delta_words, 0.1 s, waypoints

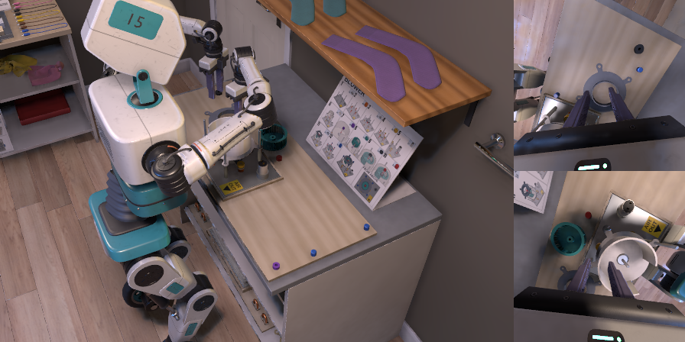R -39 1181 1507, 0 100 0, -72 0 -69, 42. L -153 1196 1700, 0 100 0, 51 0 86, 45. Base. Camera 2142, 0 69 72, 100 0 0

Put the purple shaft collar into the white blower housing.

R left 1 up 27 near 9 tipaway 0 L right 0 tipaway 0 B500500500
